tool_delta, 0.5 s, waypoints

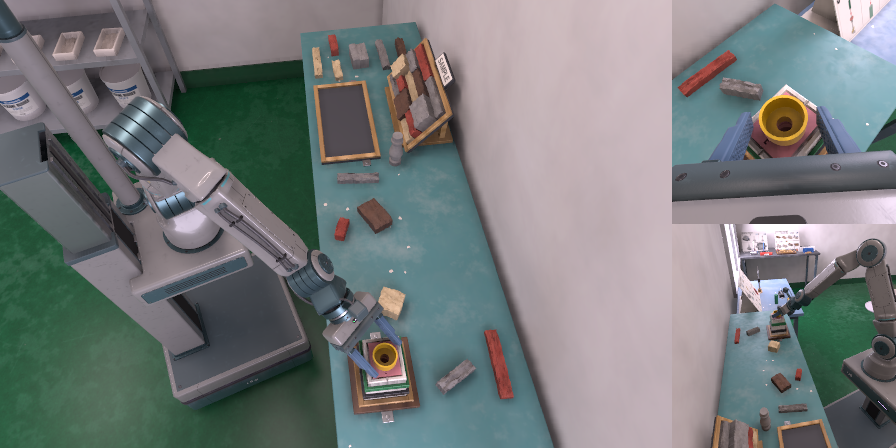R 56 875 256, 59 64 -48, -63 0 -78, 68. Base. Camera 1019, -3 84 54, 100 4 0

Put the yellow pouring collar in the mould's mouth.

R508500485500500500501 B500500500
